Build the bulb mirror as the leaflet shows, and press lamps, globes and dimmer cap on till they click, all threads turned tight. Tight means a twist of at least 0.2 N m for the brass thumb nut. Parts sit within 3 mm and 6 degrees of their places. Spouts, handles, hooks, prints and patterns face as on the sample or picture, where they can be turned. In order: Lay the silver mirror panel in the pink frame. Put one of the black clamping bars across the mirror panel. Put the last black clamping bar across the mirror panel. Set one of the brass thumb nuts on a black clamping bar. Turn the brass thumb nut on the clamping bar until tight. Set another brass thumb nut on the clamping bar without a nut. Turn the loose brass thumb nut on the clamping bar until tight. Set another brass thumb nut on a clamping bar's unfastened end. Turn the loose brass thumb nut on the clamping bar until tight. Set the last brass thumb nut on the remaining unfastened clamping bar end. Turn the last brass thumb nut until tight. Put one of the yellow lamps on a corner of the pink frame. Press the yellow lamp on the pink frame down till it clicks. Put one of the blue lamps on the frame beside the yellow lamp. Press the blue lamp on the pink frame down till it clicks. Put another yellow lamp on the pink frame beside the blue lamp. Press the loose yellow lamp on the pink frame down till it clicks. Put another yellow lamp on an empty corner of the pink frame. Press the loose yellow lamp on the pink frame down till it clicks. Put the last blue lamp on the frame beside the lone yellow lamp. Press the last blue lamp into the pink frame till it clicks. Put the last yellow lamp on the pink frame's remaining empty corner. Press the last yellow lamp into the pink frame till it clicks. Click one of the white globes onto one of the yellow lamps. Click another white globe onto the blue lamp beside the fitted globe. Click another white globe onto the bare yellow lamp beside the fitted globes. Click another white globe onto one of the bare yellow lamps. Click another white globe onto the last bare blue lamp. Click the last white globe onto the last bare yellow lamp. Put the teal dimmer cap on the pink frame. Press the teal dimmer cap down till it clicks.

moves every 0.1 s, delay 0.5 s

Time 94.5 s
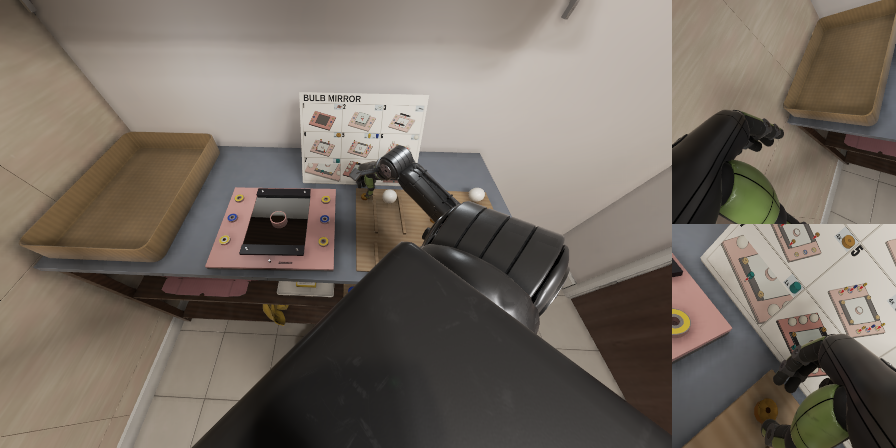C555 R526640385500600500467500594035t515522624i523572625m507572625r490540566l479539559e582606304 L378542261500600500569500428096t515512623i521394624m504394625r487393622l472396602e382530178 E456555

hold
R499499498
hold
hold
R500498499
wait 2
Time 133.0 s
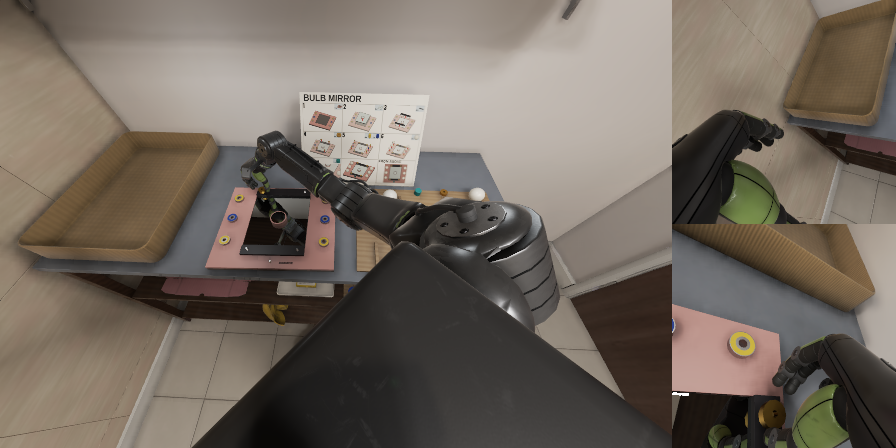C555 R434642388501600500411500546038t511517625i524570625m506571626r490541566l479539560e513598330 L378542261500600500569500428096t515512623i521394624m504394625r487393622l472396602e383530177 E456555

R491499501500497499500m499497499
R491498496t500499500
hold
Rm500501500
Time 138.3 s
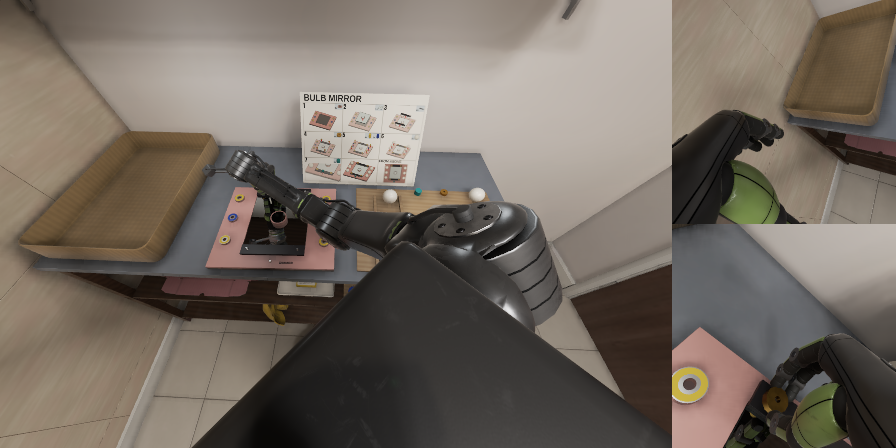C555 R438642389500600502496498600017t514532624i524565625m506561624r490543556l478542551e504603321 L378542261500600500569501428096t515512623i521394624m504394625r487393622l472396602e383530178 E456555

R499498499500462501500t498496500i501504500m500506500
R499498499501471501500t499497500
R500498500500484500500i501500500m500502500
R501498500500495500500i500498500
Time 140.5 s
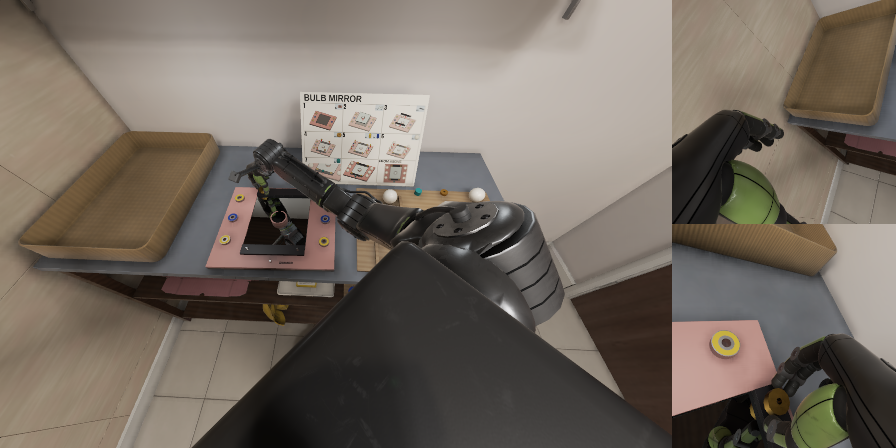C555 R437642389499600501433499574025t515527624i524567625m507566625r490540566l479539559e516603328 L378542261500600500569500428096t515512623i521394624m504394625r487393622l472396602e383530178 E456555

R501498499500510500500t503527490i498486495m499487493
R501498499500512500500m500488494r500500497
R500498499500513500500t504525491i498485495m500488495r500500497l501501498
R500498499500512500500r500500497l501501498
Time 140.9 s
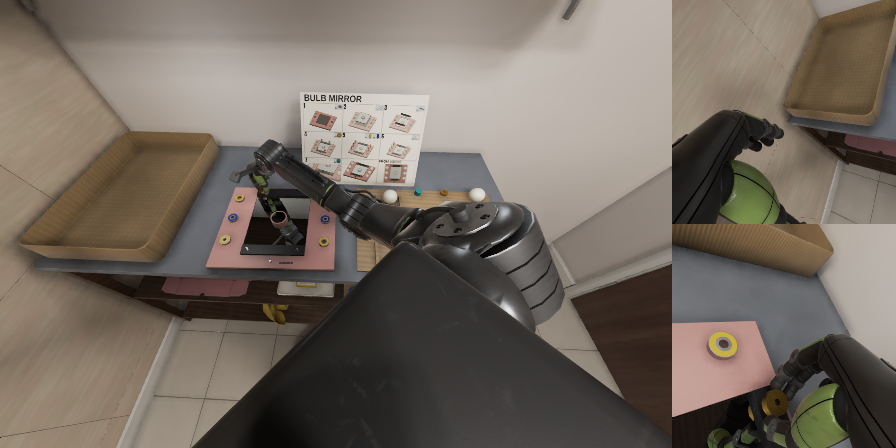C555 R438642389498600501434498575023t515526624i524565626m507563626r490540566l479539559e517603328 L378542261500600500569500428096t515512623i521394624m504394625r487393622l472396602e383530178 E456555

R501498499500509500500t507525491r500500497l500501498
R501498499i498487496r500500497l500500498
hold
Rt509525491r500501497l500501498
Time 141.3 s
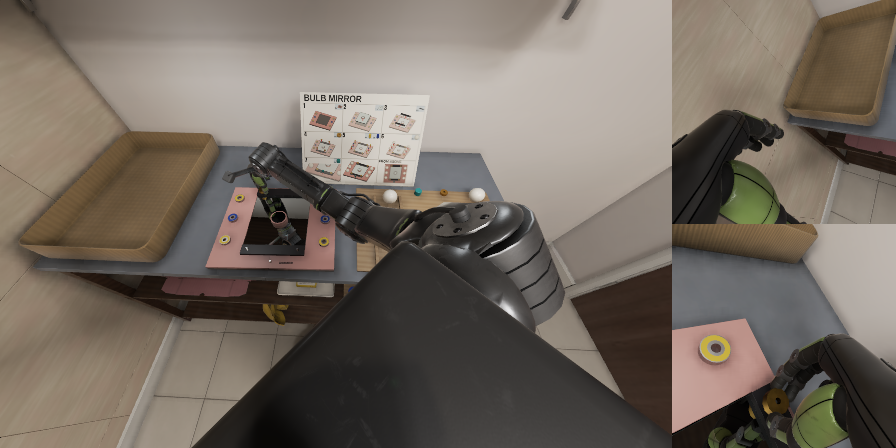C555 R438643389499600501447498585017t513531623i524564625m506561624r490540563l479539556e515604326 L378542261500600500569500428096t515512623i521394624m504394625r487393622l472396602e383530178 E456555

hold
Rt505513497i498493498m499493498r500500499l500500499
Rt499500500i500499500m500499500r500499501l500499501
Rt500498500i500502500m500502500
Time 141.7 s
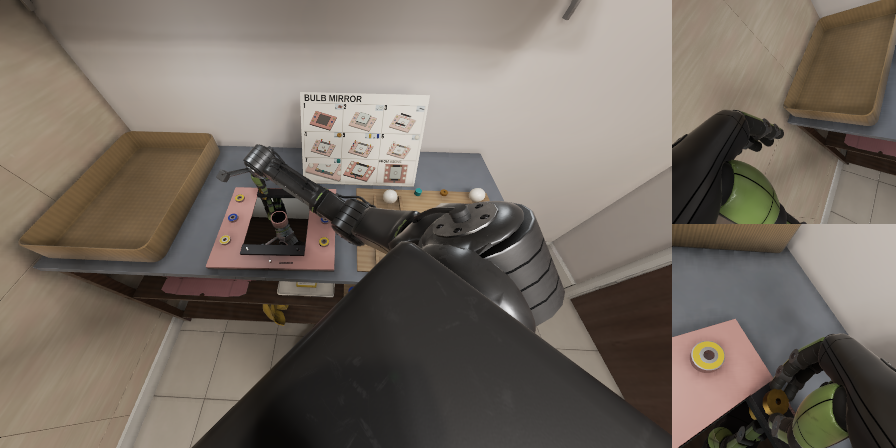C555 R438643389499600501456499590017t511531623i525563625m506562625r490540559l479540553e513604325 L378542261500600500569500428096t515512623i521394624m504394625r487393622l472396602e383530178 E456555

Rt500496500i500504500m501504500r500500501
Rt502494500i500507500m500507500r500500502l500500502
Rt503495500i499506500m500508500r500500503
Rt503497500i499503500m500505500r500499503
Ri499500500m500501500r499501505l500500502
R502496500
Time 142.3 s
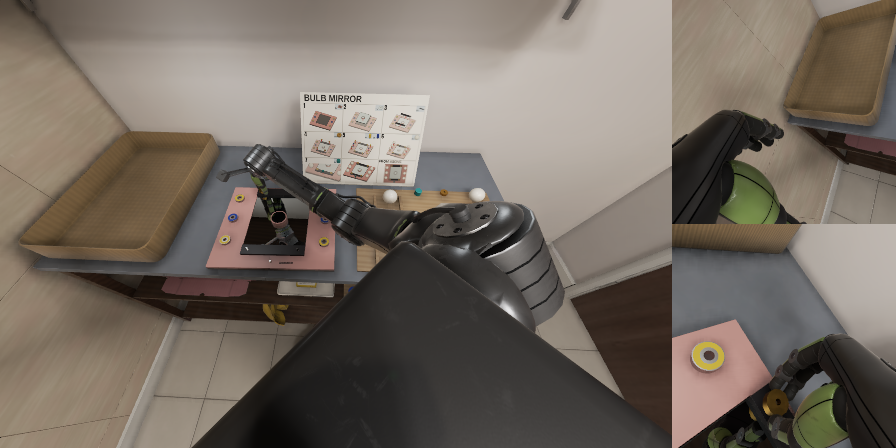C555 R438642389499600501456498590020t510529624i525565625m506563625r491540558l478540553e512604325 L378542261500600500569500428096t515512623i521394624m504394625r487393622l472396602e383530178 E456555

R503489500t501500501r500501503
R510483498t501499501i500501500m500501500r500500502l500500502
R522481496
R537485493500499500500
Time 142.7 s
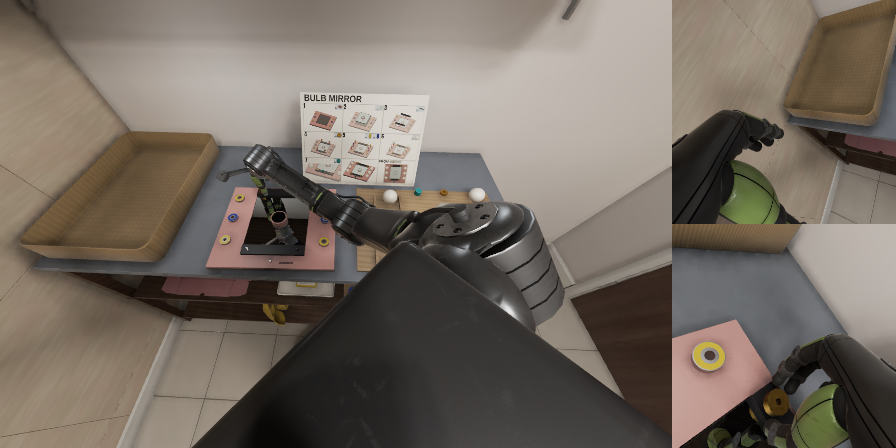C555 R437642389499600501456499590033t513523624i524571625m506571625r491539561l478540555e512604325 L378542261500600500569500428096t515512623i521394624m504394625r487393622l472396602e383530178 E456555

R549490491500498500500l500500501
R555494490499498500500
R557496490499498500500
R557496490499498500500
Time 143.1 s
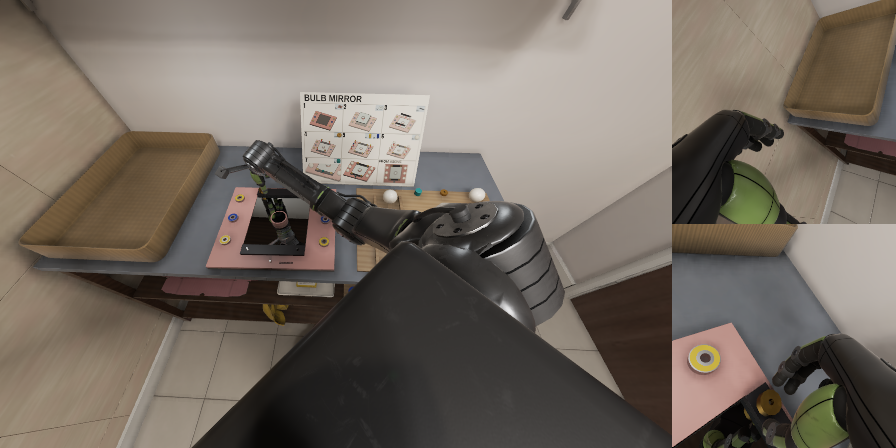C555 R439638389499600501456498590033t515523624i524571625m507570625r490540565l478540556e514604325 L378542261500600500569500428096t515512623i521394624m504394625r487393622l472396602e383530178 E456555

R556496490499498500500l501499501
R557496489499498500500e555496491
R557496489
R557495490500498500500
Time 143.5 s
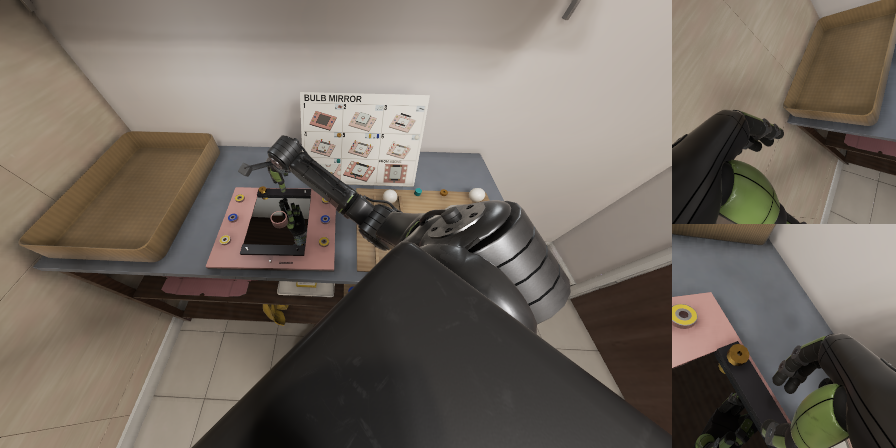C555 R458634385499600502454498589035t515522625i524572625m507571625r490540566l478540558e531610324 L378542261500600500569500428096t515512623i521394624m504394625r487393622l472396602e383530178 E456555

R556495490500498499500
R556497489499498499500
R556499489
R556501489500498500500e536491465
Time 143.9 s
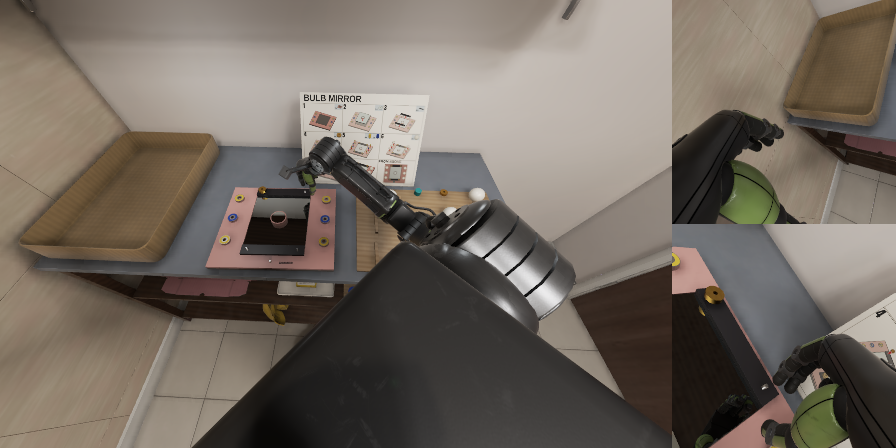C555 R482632380499600501451498587035t515522625i524572625m507571625r490540566l479539559e555611320 L378542261500600500569500428096t515512623i521394624m504394625r487393622l472396602e383530178 E456555

R556503489
R556505488499499499500
R556505488499498499500
R557504488
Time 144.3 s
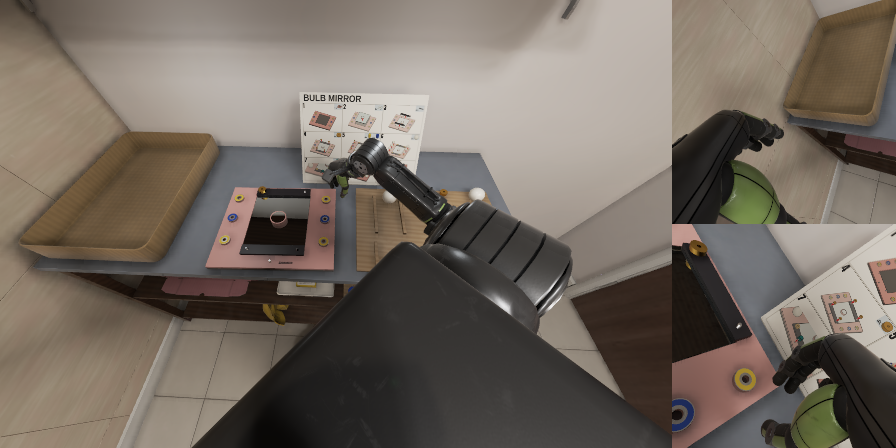C555 R506630375499600501448499585035t515522625i524572625m507571625r490540566l479539559e578605311 L378542261500600500569500428096t515512623i521394624m504394625r487393622l472396602e382530178 E456555

R556504489500499499500
R556505489500498499500
R555505488
R553506488500498500500
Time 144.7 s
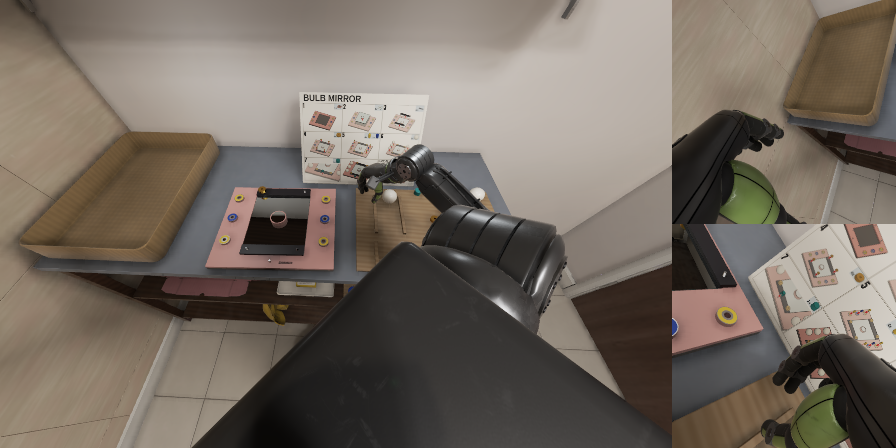C555 R530631370499600500446499584035t515522625i524572625m507571625r490540566l479539559e592601294 L378542261500600500569500428096t515512623i521394624m504394625r487393622l472396602e382530178 E456555

R548507490
R541509492499499499500
R532511493499499499500
R522510495
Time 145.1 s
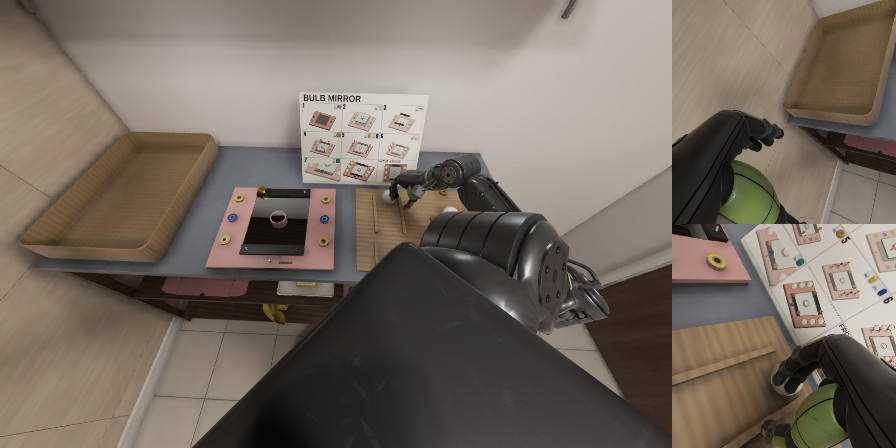C555 R554633366499600500443499582035t515522625i524572625m507571625r490540566l479539559e599597279 L378542261500600500569500428096t515512623i521394624m504394625r487393622l472396602e382530178 E456555

R513507497
R506503498
hold
hold
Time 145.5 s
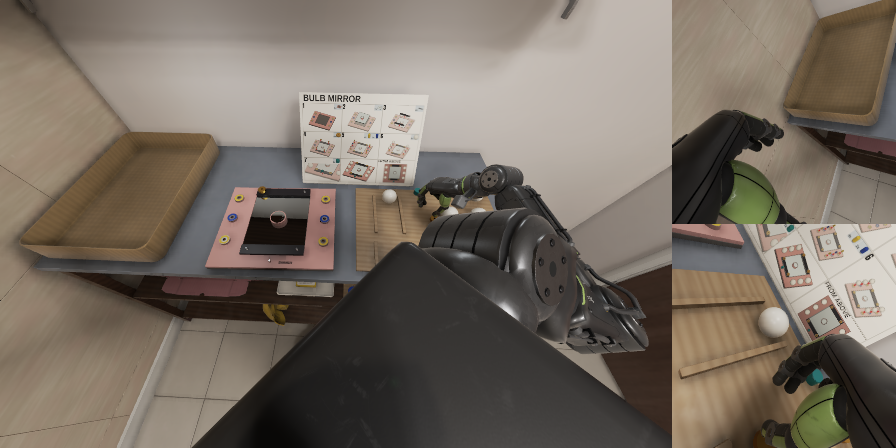C555 R575637361499600500441500581035t515522625i524572625m507571625r490540566l479539559e602593269 L378542261500600500569501428096t515512623i521394624m504394625r487393622l472396602e382530178 E456555

hold
hold
hold
R498499500
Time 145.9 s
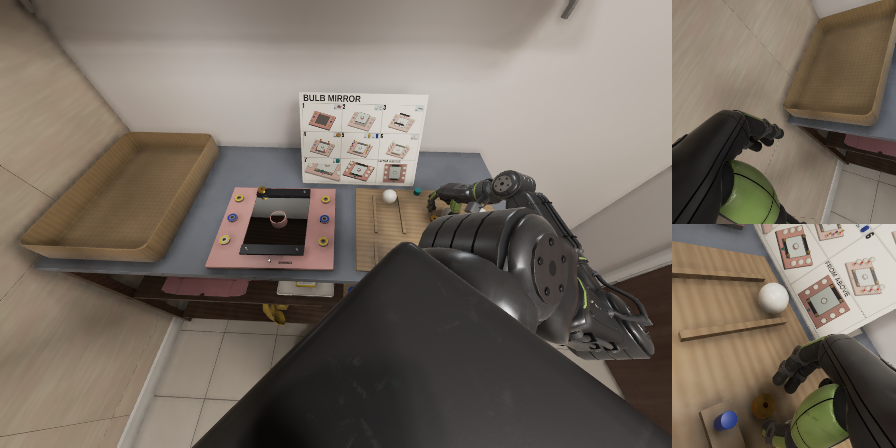C555 R582640360499600500441500581035t515522625i524572625m507571625r490540566l479539559e601593267 L378542261499600500569501428096t515512623i521394624m504394625r487393622l472396602e382530178 E456555

hold
R498499500
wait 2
R499503500
R499508500501499499500
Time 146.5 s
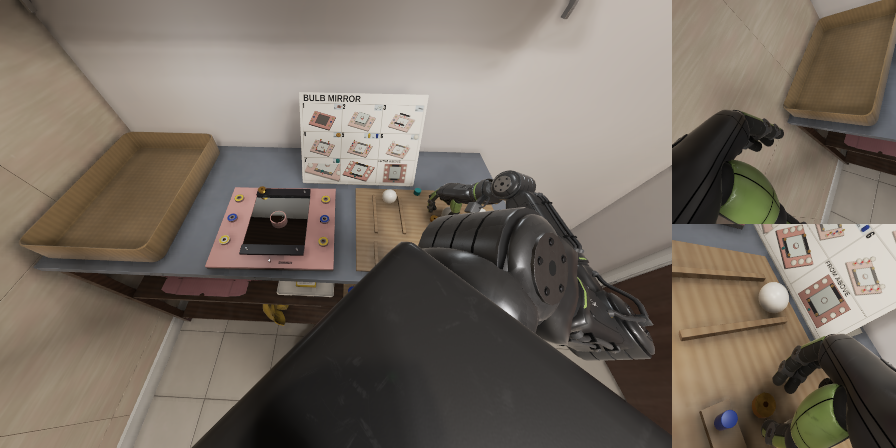C555 R582640360499600499441500581035t515522625i524572625m507571625r490540566l479539559e602593267 L378542261499600500569501428096t515512623i521394624m504394625r487393622l472396602e382530178 E456555

R499513500
R500514500
R500510500
R500505499
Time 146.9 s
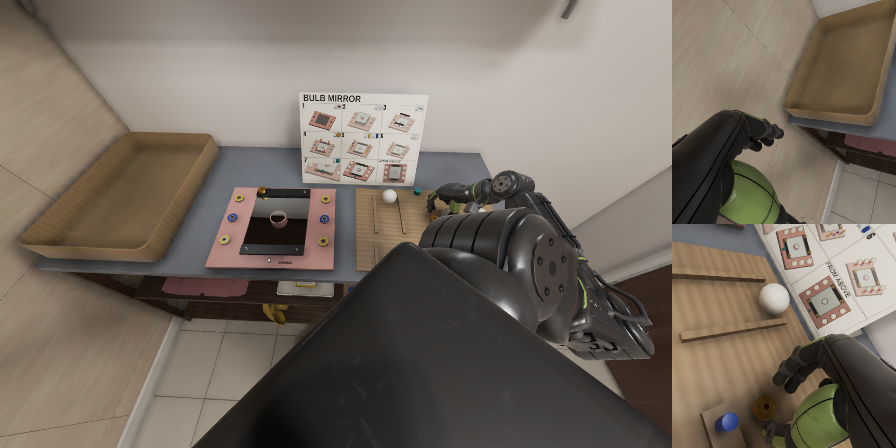C555 R582640360499600499441500581035t515522625i524572625m507571625r490540566l479539559e602593267 L378542261499600500569501428096t515512623i521394624m504394625r487393622l472396602e382530178 E456555

R500502499
hold
hold
Rt500507500i500495500m500495500
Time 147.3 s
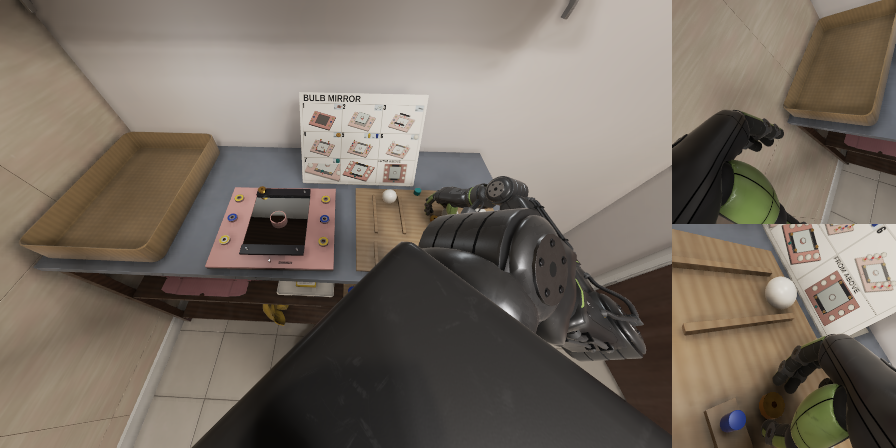C555 R582645360500600500440500580035t515522625i524572625m507571625r490540566l479539559e600595267 L378542261499600500569501428096t515512623i521394624m504394625r487393622l472396602e382530178 E456555

hold
Ri500495500m500495500
Rt500506500i500495500m500495500
Ri500495500m500495500
Rt500502499i500499500m500499500
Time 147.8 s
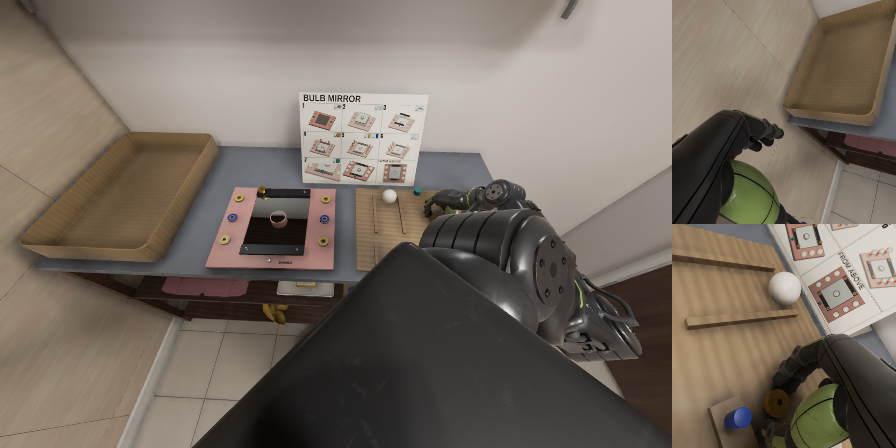C555 R582647360500600500440500580035t515522625i524572625m507571625r490540566l479539559e600596267 L378542261499600500569501428096t515512623i521394624m504394625r487393622l472396602e382530178 E456555

Rt501507498i499498499m500498499r500500499
Rt501512496i499496498m499496498r500500497l500500498
Rt501515496i499493498m499494497l501500497
Rt501513496r500500497
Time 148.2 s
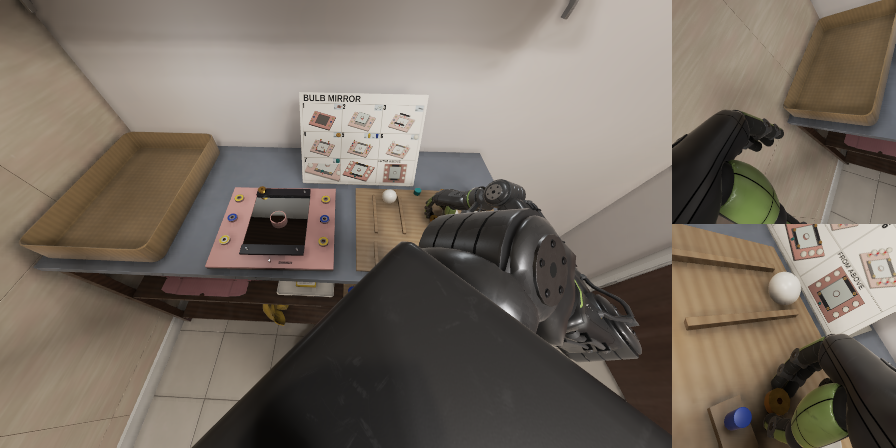C555 R582647360500600500440500580023t515528625i524566626m507566625r490540566l479539559e600596267 L378542261499600500569501428096t515512623i521394624m504394625r487393622l472396602e382530178 E456555

R499499500m500493497r500500497l501501498
Ri499493498m500494498r500500497l500500498
Rr500500497l500500498
Rr500500497l500500498
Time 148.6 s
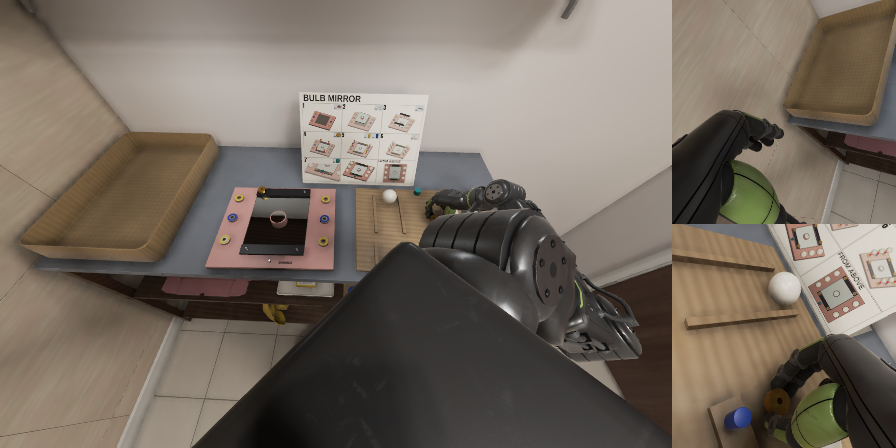C555 R582647360500600500440500580021t515530625i524565625m506565626r490540565l479539559e600596267 L378542261499600500569501428096t515512623i521394624m504394625r487393622l472396602e382530178 E456555

R497495499500499500500
R492491498500496500500r500501498l500501498
R482485497500491500500
R473479495500487500500
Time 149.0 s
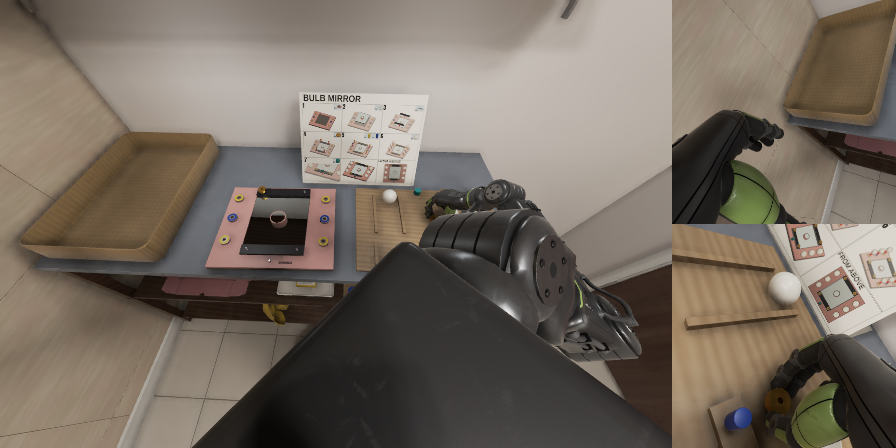C555 R582647360500600500440500580020t515530624i524565625m506565625r490540561l479540555e600596267 L378542261499600500569501428096t515512623i521394624m504394625r487393622l472396602e382530178 E456555

R467476494500484500500r500501498l500501499
R463476494500482500500
R461479493500481500500
R460483493500481500500r499502499
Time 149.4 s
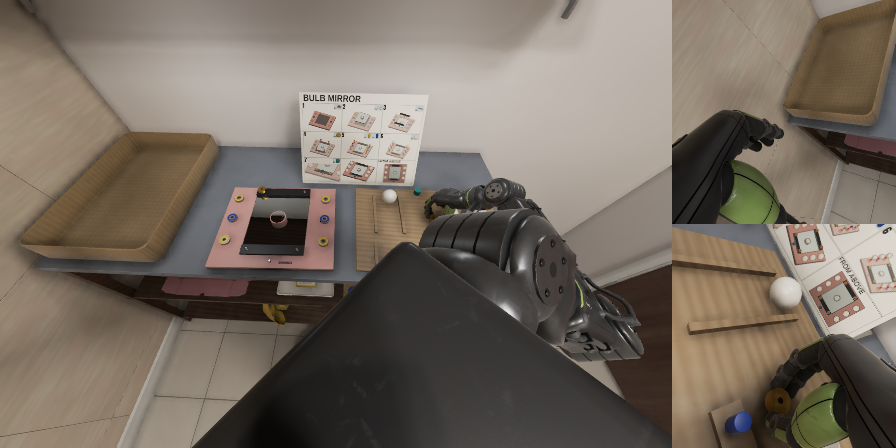C555 R580645360500600500438500579020t515530624i524565625m506565625r490540559l479540553e600595267 L378542261499600500569501428096t515512623i521394624m504394625r487393622l472396602e382530178 E456555

R458488493500481501500
R457491492500481501500
R456493492500481501500
R456494492500481500500
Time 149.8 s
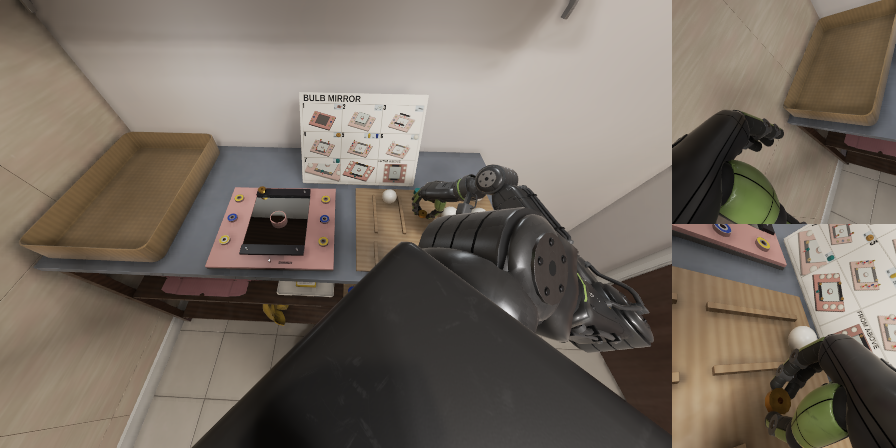C555 R566636357500600501422500562020t515530624i524565625m506565625r490541557l478541552e603592271 L378542261499600500569501428096t515512623i521394624m504394625r487393622l472396602e382530178 E456555

R456494492500482500500
R456494491500482501500
R456494491500481501500
R456494492500481501500
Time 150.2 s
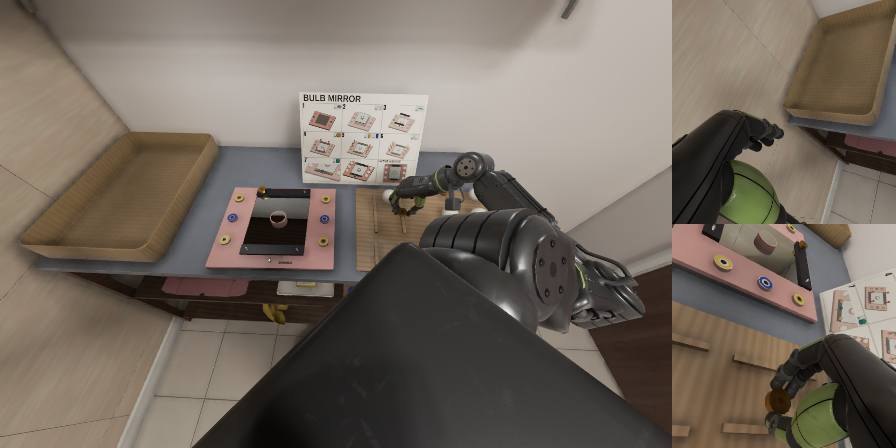C555 R548631354500600501407500537020t515530624i524565625m506565625r490543556l478542551e603590280 L378542261499600500569501428096t515512623i521394624m504394625r487393622l472396602e382530178 E456555

R455495492500482501500
R456496491500482501500
R459497491500483501500
R462498492500484501500
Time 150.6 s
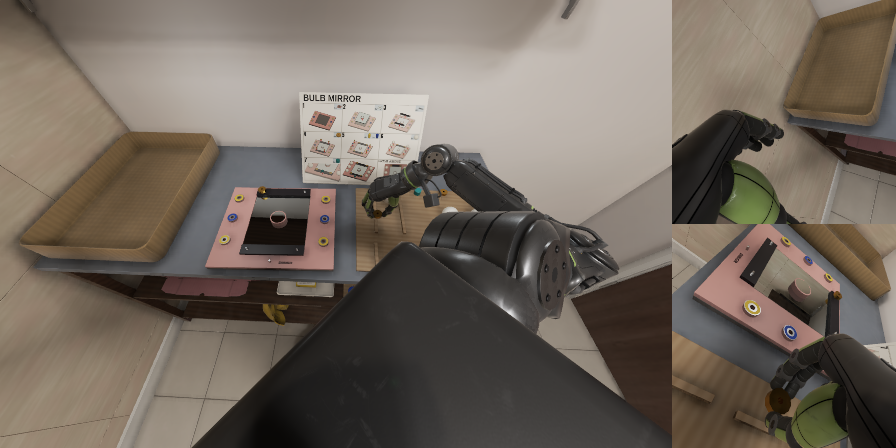C555 R529629350500600500400500509020t515530624i524565625m506565625r490543556l478542551e602588294 L378542261499600500569501428096t515512623i521394624m504394625r487393622l472396602e382530178 E456555

R463500493500484501500
R462501492500484501500
R460501491500484501500
R457502490500482501500
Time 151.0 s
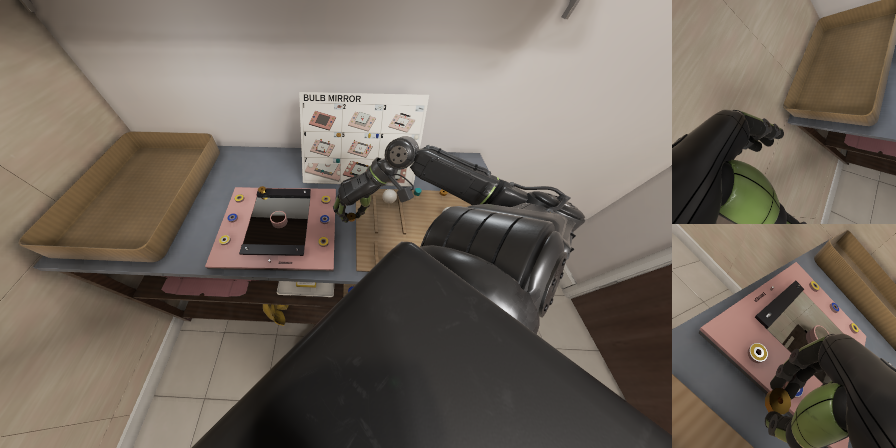C555 R510627346500600500402500480020t515530624i524565625m506565625r490543556l478542551e596583314 L378542261499600500569501428096t515512623i521394624m504394625r487393622l472396602e382530178 E456555

R455502490500481500500
R455501490501481500500
R457501490501481501500
R457501489500481501500
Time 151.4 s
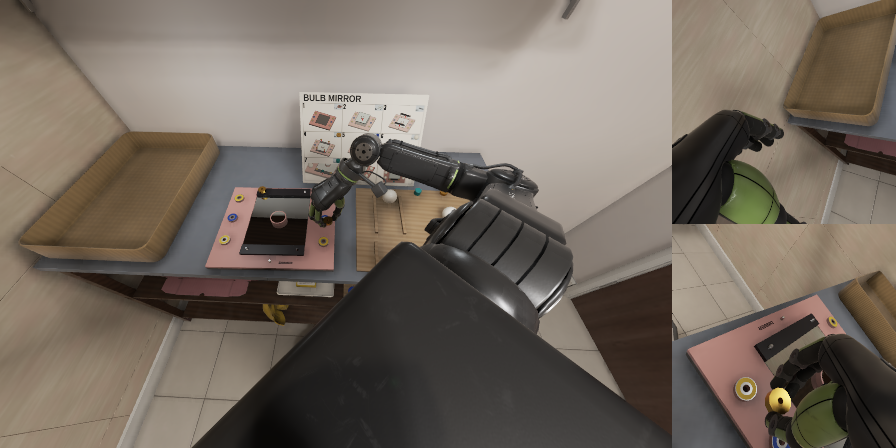C555 R494628343500600500410500457020t515530624i524565625m506565625r490543556l478542551e582585327 L378542261499600500569500428096t515512623i521394624m504394625r487393622l472396602e382530178 E456555

R457502490500482500500t502512497i498492498l500500499
R457502491501482500500
R458502490501482501500
R458502490500482501500
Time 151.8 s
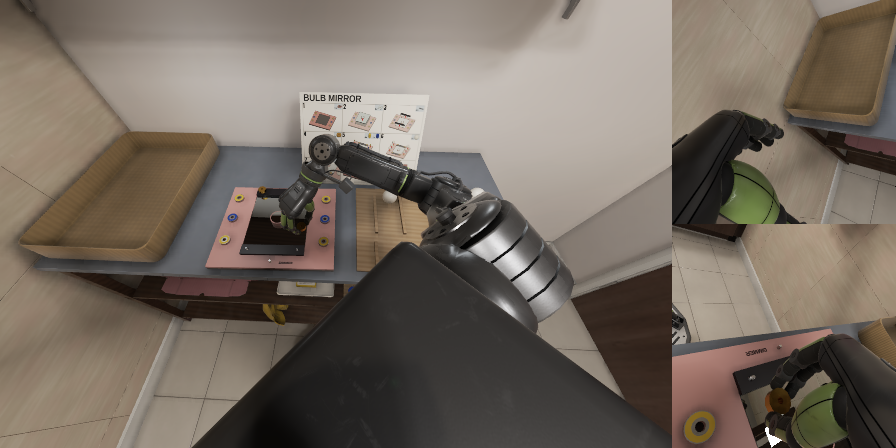C555 R475629339500600500425500434020t515530624i524565625m506565625r490543556l478542551e559595334 L378542261499600500569500428096t515512623i521394624m504394625r487393622l472396602e383530178 E456555

R461503491500483500500
R466505492500486500500
R475506494501490501500
R486504496501494501500
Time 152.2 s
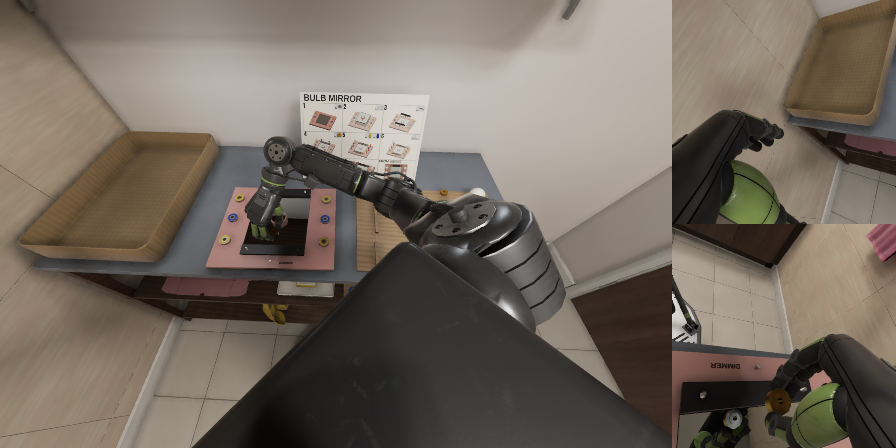C555 R456631336500600500447500415020t515530624i524565625m506564625r490543556l478542551e534597336 L378542261500600500569500428096t515512623i521394624m504394625r487393622l472396602e383530178 E456555

R494502498
R499500500
hold
R501499500500500500500
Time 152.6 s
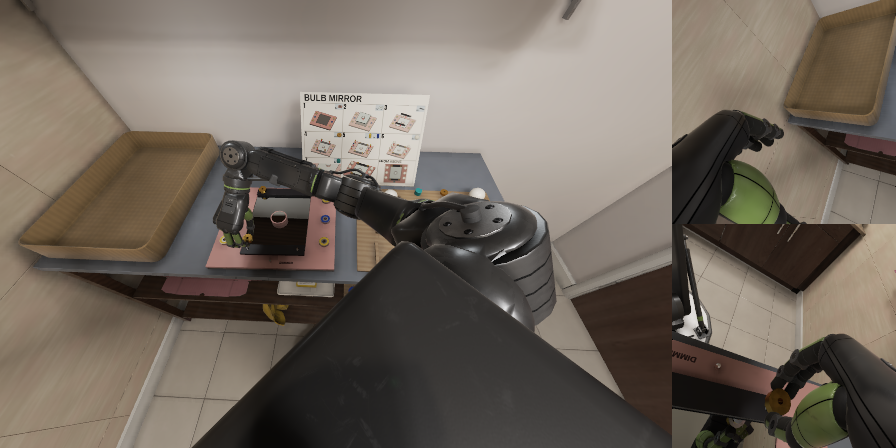C555 R438633332500600499470500405020t515530624i523565625m506564625r490543556l478542550e511593334 L378542261500600500569500428096t515512623i521394624m504394625r487393622l472396602e383530178 E456555

R501499500
hold
hold
hold
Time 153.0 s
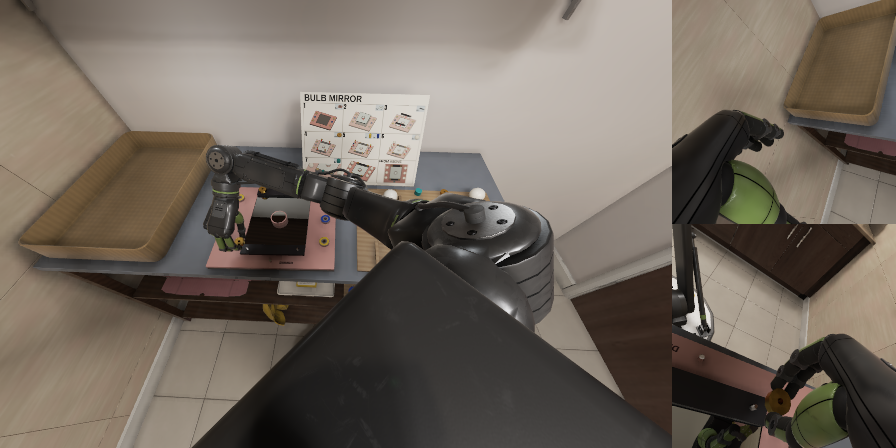C555 R434635331500600500475500403020t515530624i523565625m506564625r490543556l478542550e506592333 L378542261500600500569500428096t515512623i521394624m504394625r487393622l472396602e383530178 E456555

hold
R503499500
R504499500
hold
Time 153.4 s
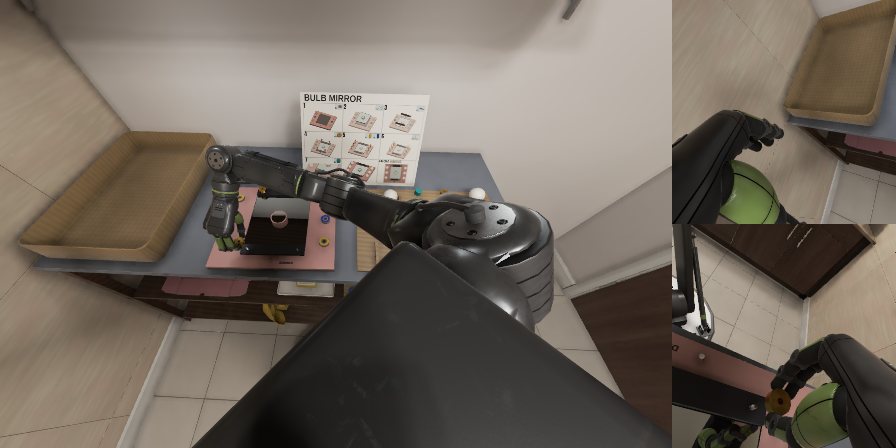C555 R434635331500600500475500403020t515530624i523565625m506564625r490543556l478542550e505591333 L378542261500600500569500428096t515512623i521394624m504394625r487393622l472396602e383530178 E456555

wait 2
R503501499
R504505499
R505509500
R505511500
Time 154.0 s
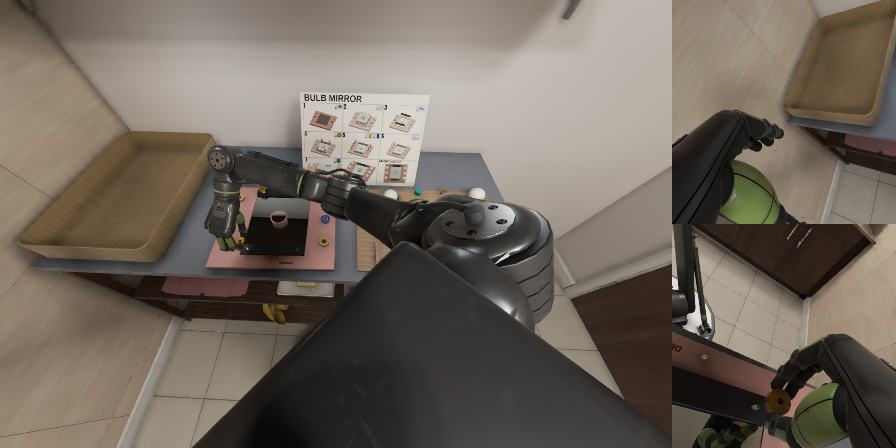C555 R434635331500600500475500403020t515530624i523565625m506564625r490543556l478542550e506592333 L378542261500600500569500428096t515512623i521394624m504394625r487393622l472396602e383530178 E456555

R504511500
R503509500
R501505500
R501502500
hold
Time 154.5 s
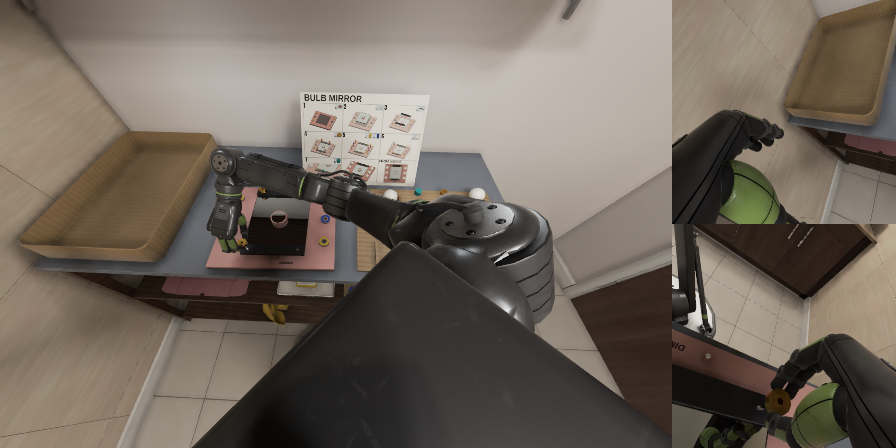C555 R435637331500600500475500403020t515530624i523565625m506564625r490543556l478542550e507593332 L378542261500600500569500428096t515512623i521394624m504394625r487393622l472396602e383530178 E456555

hold
hold
R502499500500508500500
R502499500500518500500
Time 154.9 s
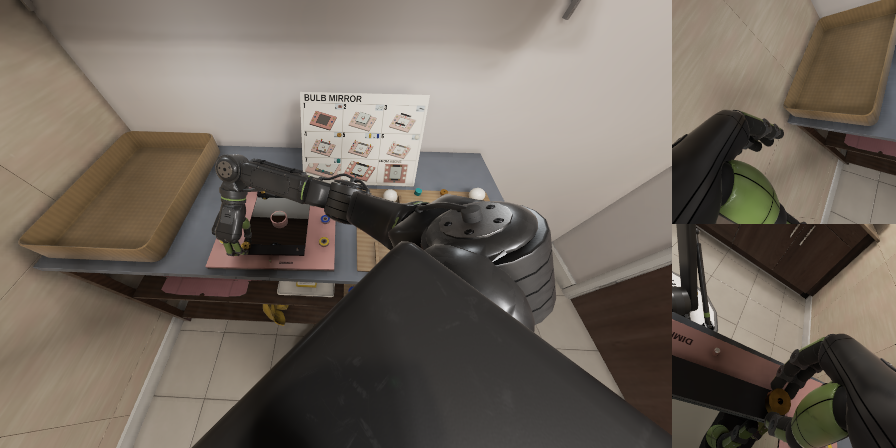C555 R436641331500600500475500403020t515530624i523564625m506564625r490543556l478542550e508594332 L378542261500600500569500428096t515512623i521394624m504394625r487393622l472396602e383530178 E456555

R502499500500532500500
R502499500500542501500t501510498i499495499m500496499
R502499500499539501500t500503499i500498499m500499499
R502499500499530501500t500499500i500501500m500501500
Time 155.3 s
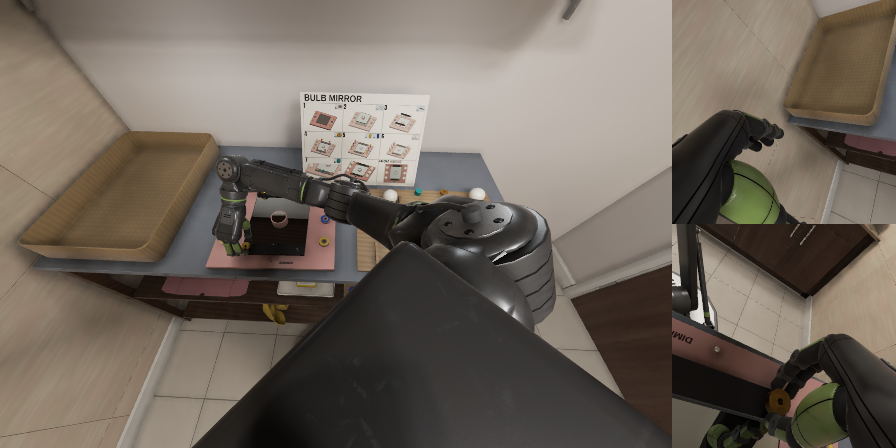C555 R436642331500600500474500404020t515530624i523564625m506564625r490543556l478542550e508594332 L378542261500600500569500428096t515512623i521394624m504394625r487393622l472396602e383530178 E456555

R501499501500517500500t501496500i500503500m500503500
Rt501495500i500505500m500504500
R501499500t501492500i500508500m500507500r500498504l501499504
Rt501494500m500505500r500499504l500499503
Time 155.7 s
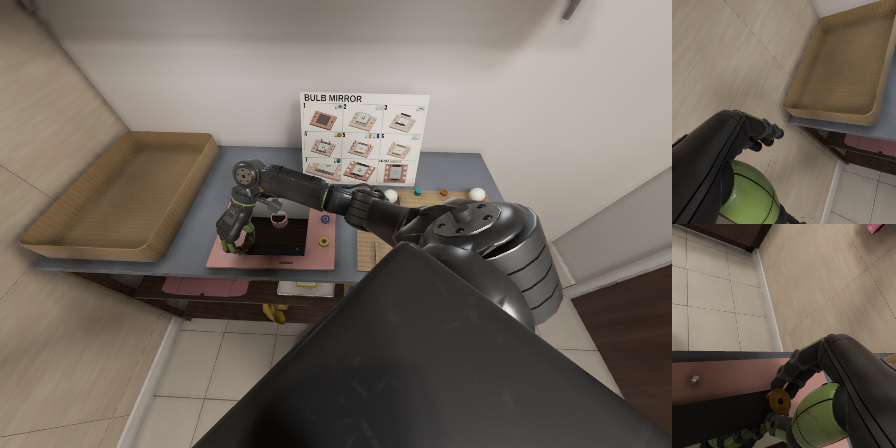C555 R436642331500600500430500428020t514530624i523565625m506565625r490543556l478542550e519601331 L378542261500600500569500428096t515512623i521394624m504394625r487393622l472396602e383530178 E456555

Rt501497500i500502500r500498507l501498506
R497500503t501501500i500498500m500499500r500500504l500499502
R488501510r500500504l500500502
R486501506t500501500r500500502l501500502
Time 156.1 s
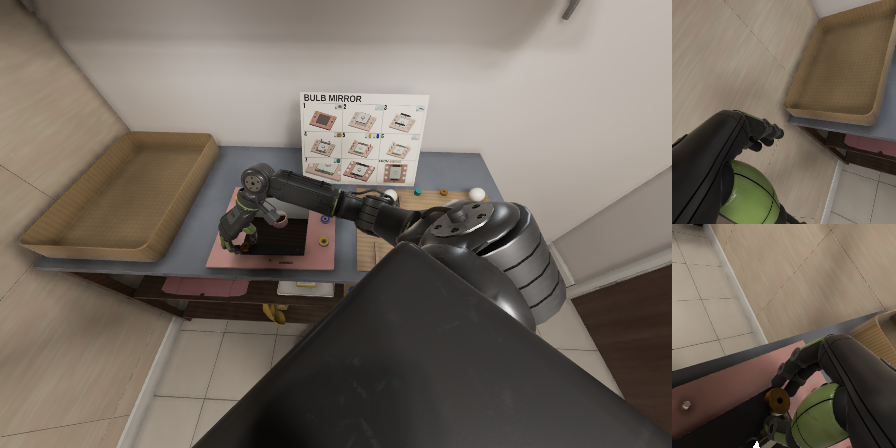C555 R436642331500600500417500445028t514526624i524569625m506569625r490543556l478542551e525604329 L378542261500600500569500428096t515512623i521394624m504394625r487393622l472396602e383530178 E456555

R495500489r500500502l501500502
R508499478
R519499478r500500501l500500502
R522499486t505505500r500499501
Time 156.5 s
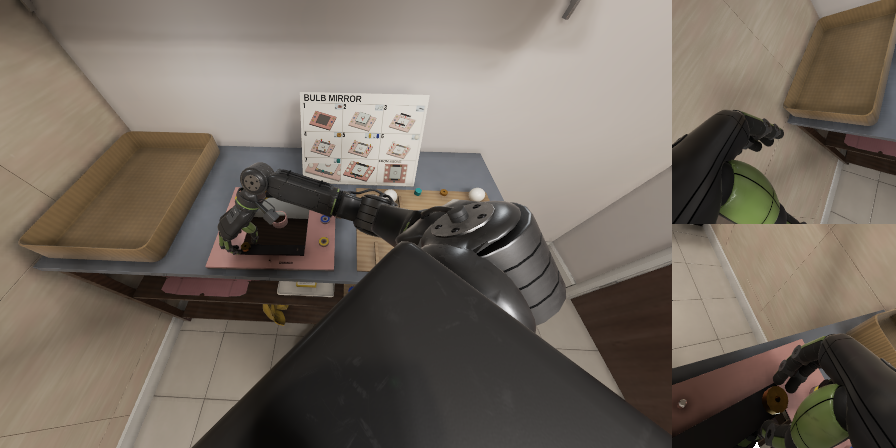C555 R435642333500600500417500444035t515522624i524572625m506572625r490541562l478540556e525604329 L378542261500600500569500428096t515512623i521394624m504394625r487393622l472396602e383530178 E456555

R518499503t504506500
R508499518t501502500r500499501
R494500525
R485500524t499499500m500497499
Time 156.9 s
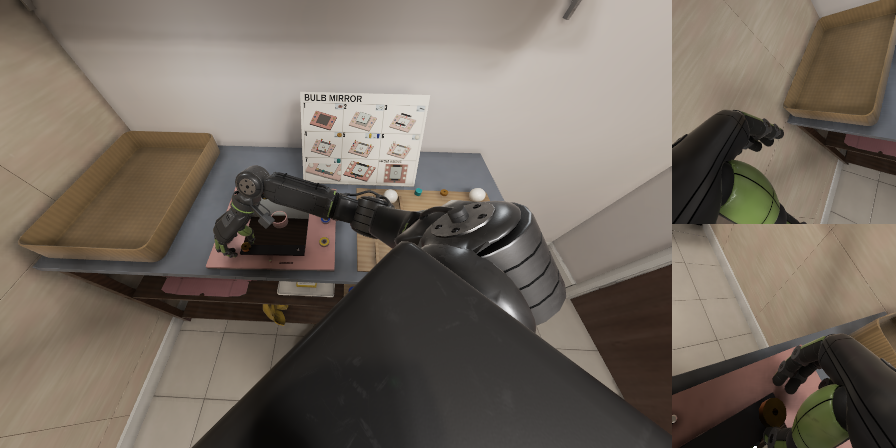C555 R434642328500600500417500444039t511518625i524571625m506571625r490541565l478540558e523604328 L378542261500600500569500428096t515512623i521394624m504394625r487393622l472396602e383530178 E456555

R481499512m500495499
R485498497i499496500m500499500
R495498481
R508499475
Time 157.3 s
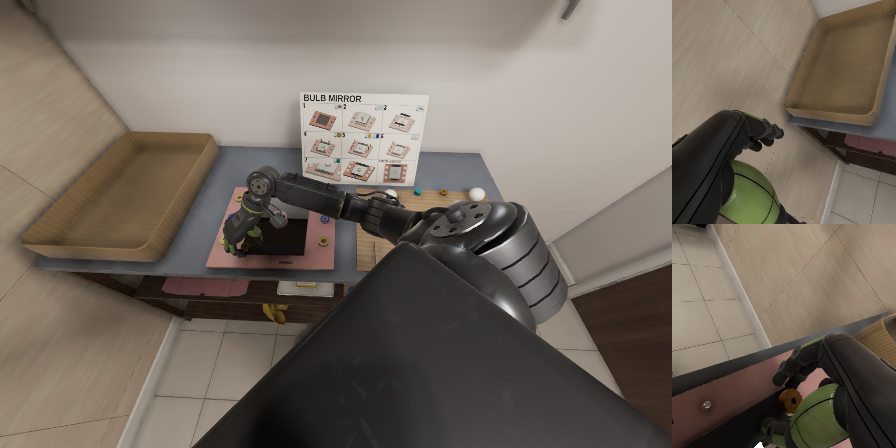C555 R439642331500600500417500444035t516524625i524571625m506575626r490540566l478540559e529605329 L378542261500600500569501428096t515512623i521394624m504394625r487393622l472396602e383530178 E456555

R519499478
R522499487t506504500
R517499504t504505500
R508500518t501501500
